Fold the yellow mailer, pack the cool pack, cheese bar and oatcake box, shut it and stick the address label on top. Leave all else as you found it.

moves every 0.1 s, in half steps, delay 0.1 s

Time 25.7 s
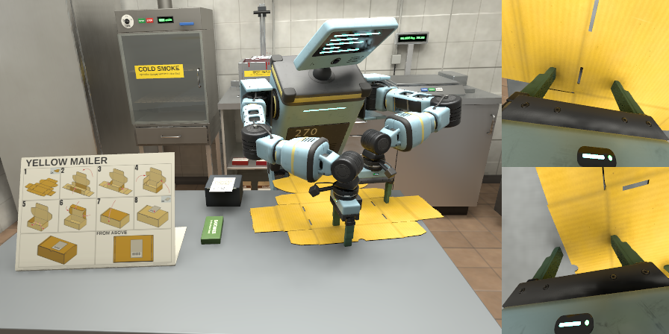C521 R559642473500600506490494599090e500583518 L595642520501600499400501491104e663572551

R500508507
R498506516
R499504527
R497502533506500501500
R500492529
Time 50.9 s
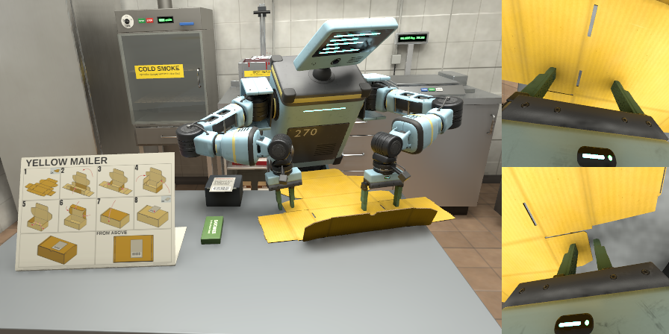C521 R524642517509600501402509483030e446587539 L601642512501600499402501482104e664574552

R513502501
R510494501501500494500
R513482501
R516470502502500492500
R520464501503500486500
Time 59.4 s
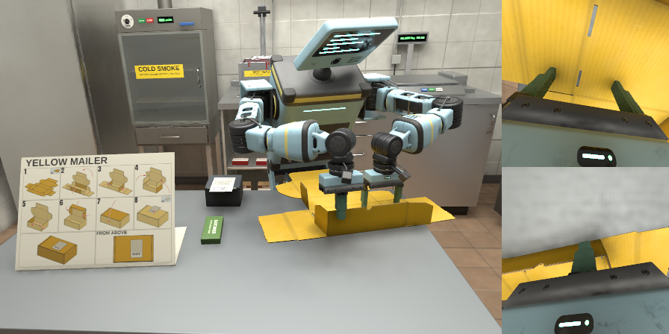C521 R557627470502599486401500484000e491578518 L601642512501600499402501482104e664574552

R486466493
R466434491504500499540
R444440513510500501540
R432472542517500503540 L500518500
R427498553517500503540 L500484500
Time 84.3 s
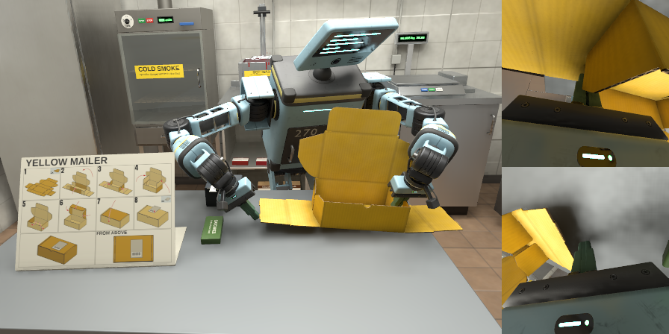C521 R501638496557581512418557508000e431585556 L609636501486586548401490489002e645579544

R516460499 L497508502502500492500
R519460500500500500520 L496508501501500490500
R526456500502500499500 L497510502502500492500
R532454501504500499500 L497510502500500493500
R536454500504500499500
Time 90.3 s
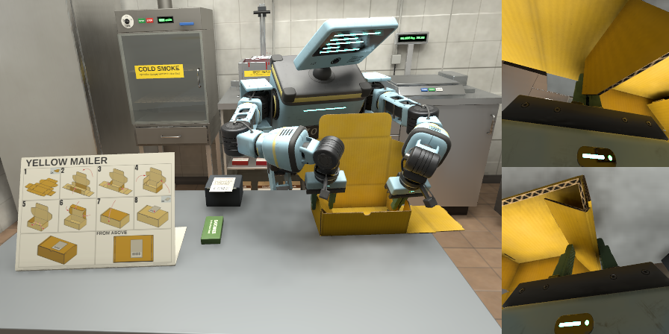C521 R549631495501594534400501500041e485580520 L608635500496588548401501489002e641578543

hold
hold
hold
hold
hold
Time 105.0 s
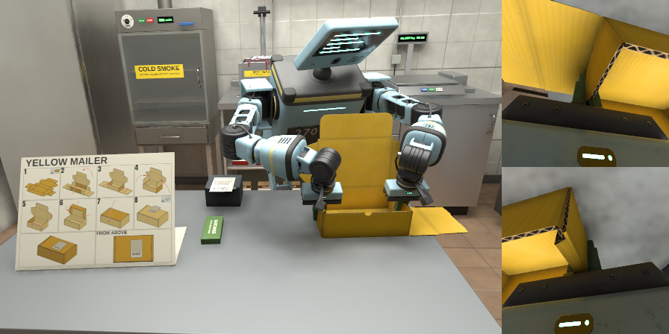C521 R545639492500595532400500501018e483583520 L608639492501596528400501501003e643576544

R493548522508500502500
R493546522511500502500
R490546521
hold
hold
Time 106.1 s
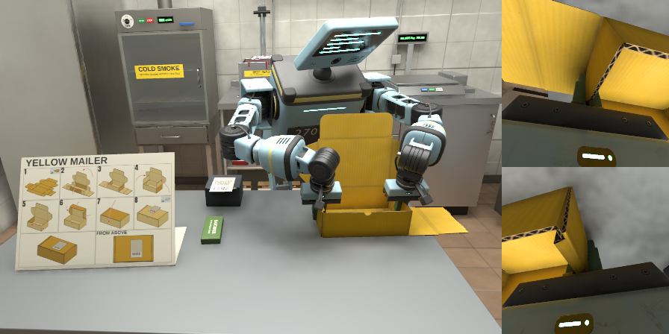C521 R545638493501594533400500501011e483583520 L608639492501596528400501502003e643576544

R496496501
R496494501
hold
R496504501504500499497 L502506499500500500500
R497514502
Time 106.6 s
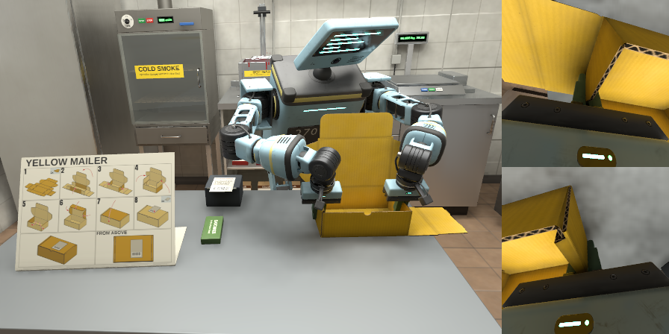C521 R545638492500594533400499501009e483583520 L608639492501596528400501502003e643576544

R497520502
R496524505
R497532507
R495540508
R497546509
R497552509
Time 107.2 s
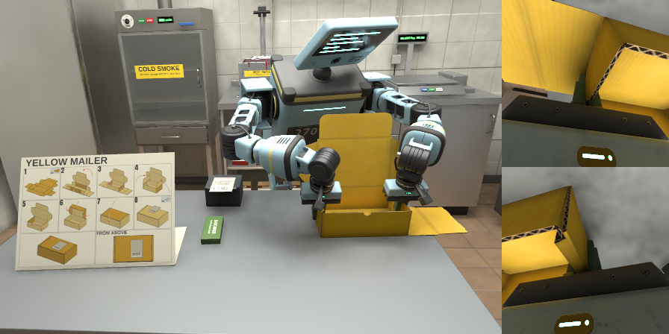C521 R545638492500594533400500501009e483583520 L608639492501596528400501502003e643577544

R497552509504500499505
R496550512507500500500
R496546512
hold
hold
hold
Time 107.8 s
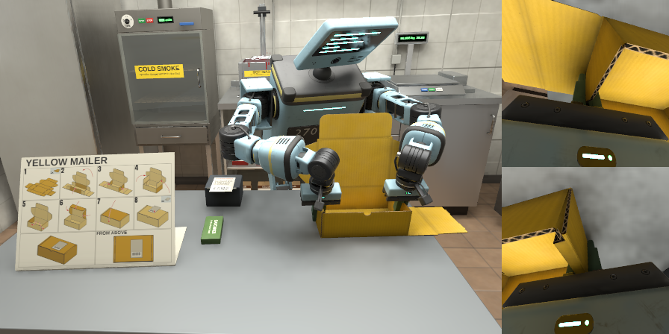C521 R545639492500595531400500501009e483584521 L608639492501596528400501502003e643577544

hold
R497546514510500501508
R497548514
R497550514
R497548517514500500500
R497548517
hold
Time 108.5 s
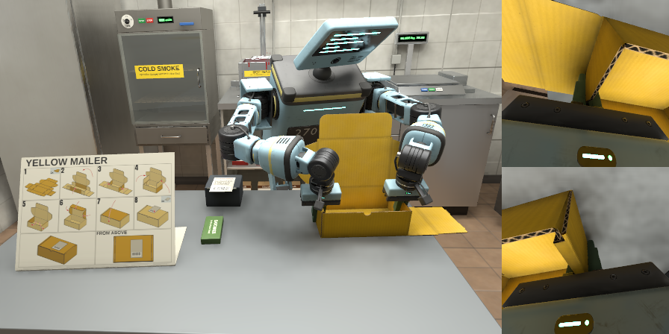C521 R545640492500596528400500501010e482584521 L608639492501596528400501502003e643577544

hold
hold
L502504496
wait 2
R497548517517500501510
R497548517517500501505
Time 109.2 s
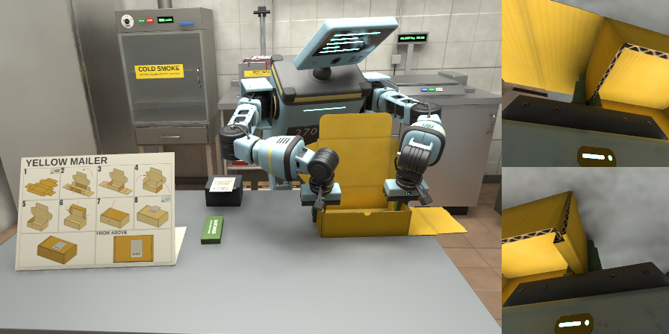C521 R545640492501596528400500501011e482584521 L608639492501596528400501502003e643577544

hold
R495548518
hold
hold
hold
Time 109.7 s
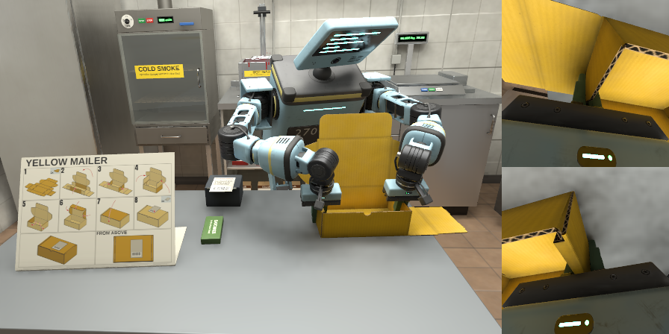C521 R545640491501596526400501501015e482584521 L608639492501596528400501502003e643577544

R494534516521500503500
R493518514
R495506510
R497496507
R498496504
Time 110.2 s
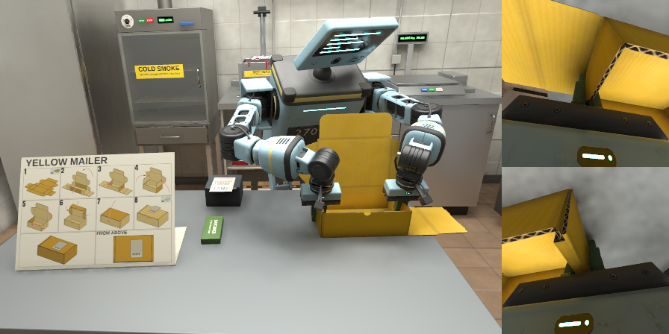C521 R545639492500595532400500501015e483584521 L608639492501596528400501502003e643577544

hold
R498502501
hold
R498504501504500499508
hold
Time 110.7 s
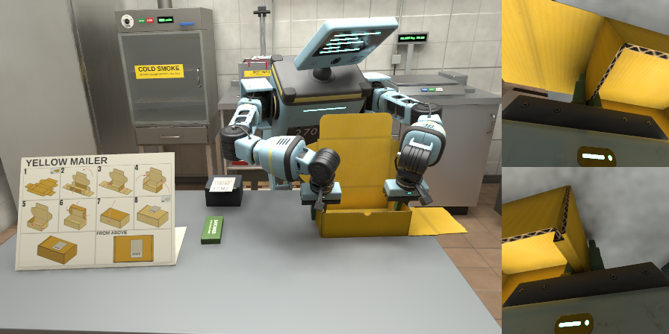C521 R545638493500594534400500500016e483584520 L608639492501596528400501502003e643576544

hold
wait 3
R499504498503502501477
hold
hold
hold
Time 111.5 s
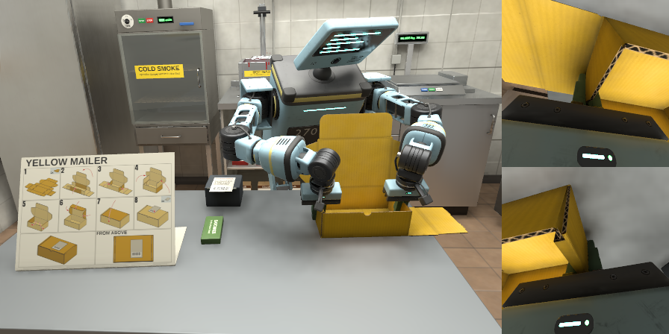C521 R545638492500594534400500501009e483584520 L608639492501596528400501502003e643576544

hold
hold
L502504499501500502516
hold
hold
L499500498500500500500
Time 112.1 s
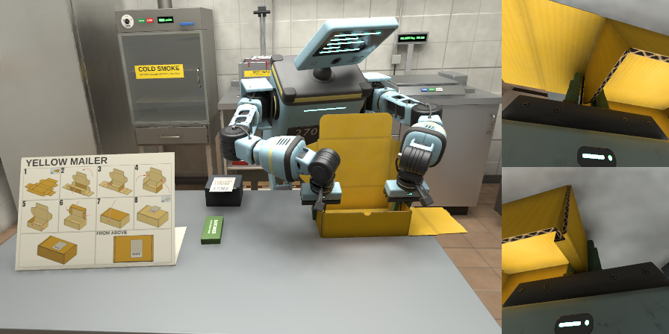C521 R545638492500594534400500501009e483584520 L608640492501596528400500502019e643577544

L499478498
L500438500
L501408502
L507400503
R498504504503496501500 L530420509497496507482
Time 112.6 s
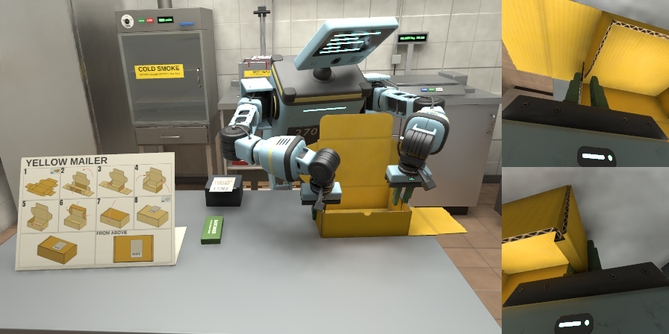C521 R545638492500594534400500501009e483584520 L609623492501596528400501501019e645568544

R500504512503488501500 L566454521494490516500
R503504519503482501500 L593480530493486522500
R504502521503478501500 L603488533491486523500
R503502515503482501500 L600490533489484524500e615504573
R501502509 L600492533491484523500
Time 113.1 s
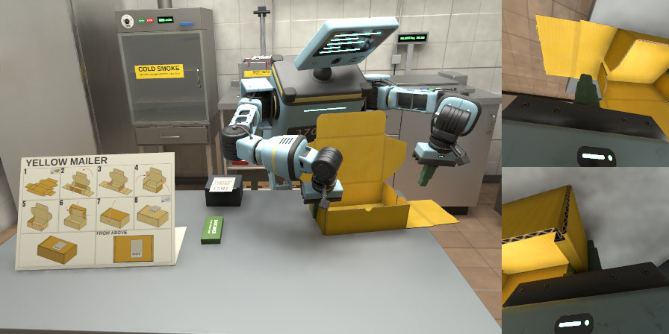C521 R545638496495594534401500487009e484583520 L631615500481596518402482491000e675567559

L600492533491486523500
L601492534491486523500
L579492525492488517500
L536496512495494508500
L506500501
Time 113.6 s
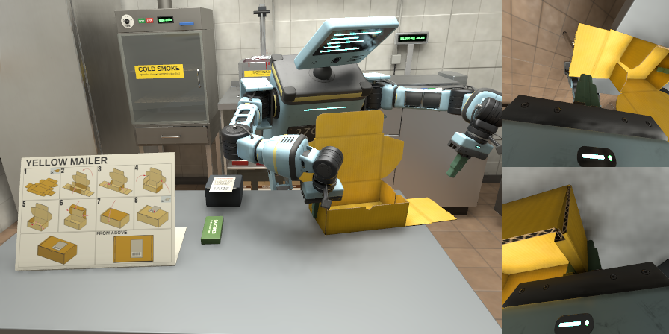C521 R545638496495594534401500486009e484583520 L652613507464593508408466482000e692570576

hold
hold
L506534501500500507500
L508566505500498514500
L510582508499496517500
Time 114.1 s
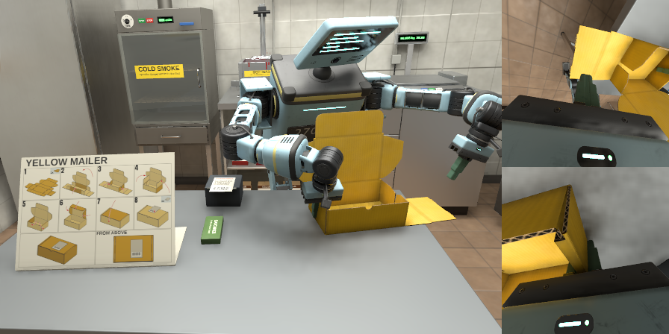C521 R545638496495594534401500486009e484583520 L652620508459591508410461482000e693574578

L509578506497498517500
L509580506497498517500e509534518
L509580506498498518500
L512580507498496518500
L509574506497496517500
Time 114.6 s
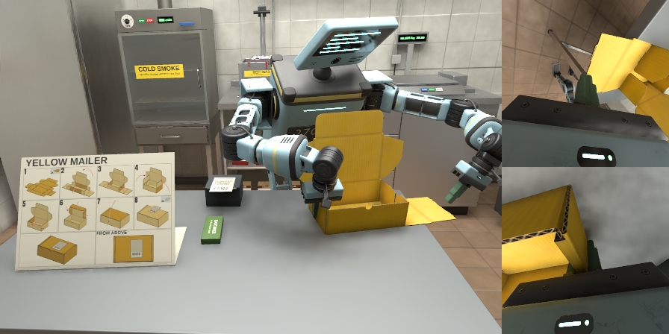C521 R545638496495594534401500486009e484583520 L655641510445583505418447481000e695585582

L505546504
hold
L499500498
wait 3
L500500500
L500498500
hold
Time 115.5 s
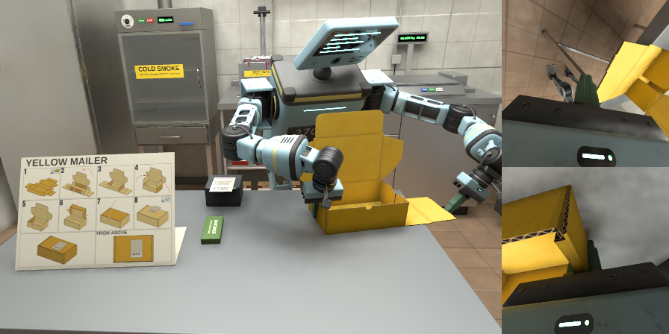C521 R545638496495594534401500486009e484583520 L655647511442581503420443481000e695588584

L500500500
hold
hold
L479500497
L458496494
R500504500 L463480495
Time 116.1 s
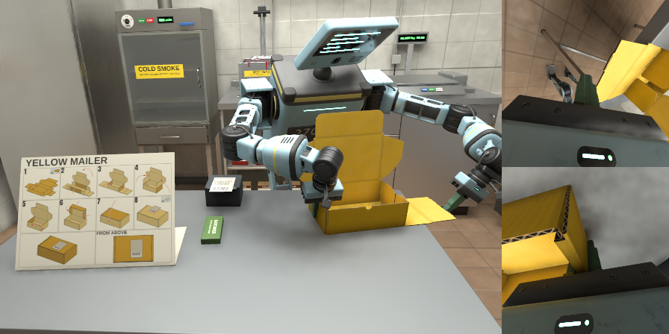C521 R545638496495594534401500486009e484583520 L651647510442581503420443481000e694588583

L482462498
R501506502 L486454497
L484454498
L484454498
R501508502 L484456498501502502520e502478499
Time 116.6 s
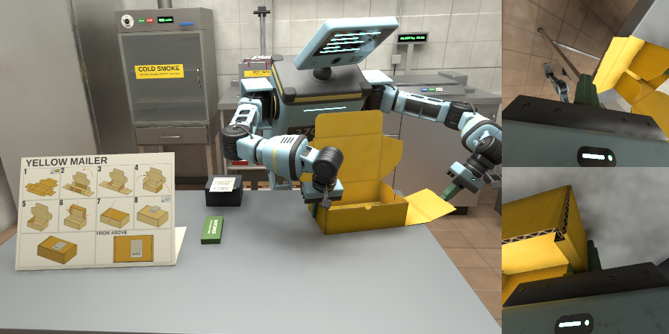C521 R545638496495594534401499486009e484583520 L648636510442581503420444481000e695584583

L482456498
L476454496501500502500
L471452495504500502500
L465452494506500501530
L457454492506500498500
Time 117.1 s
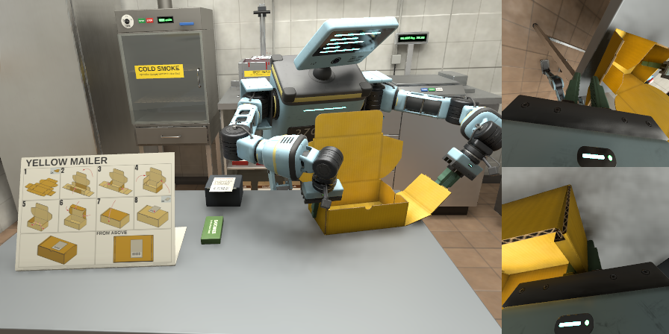C521 R545638496495594534401500486009e484583520 L642623509441581505420443480034e694579580

R501508502 L450460492509502496540
L440470492511502495531
L437482491513502494527
L434492490513502494500e463482455
L436498489511502495495e462486456
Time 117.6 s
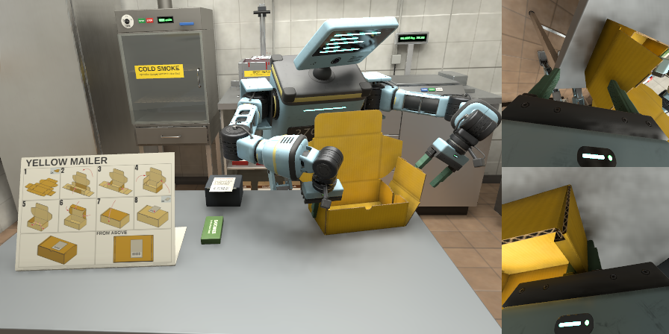C521 R545638496495594534401499486009e484584520 L626616507445582514417449476090e686575569

Re500496500 L439504490511500498500
L442510492511500498500
L451516494509500499500
L455520493507500500483
L460524493505502497500
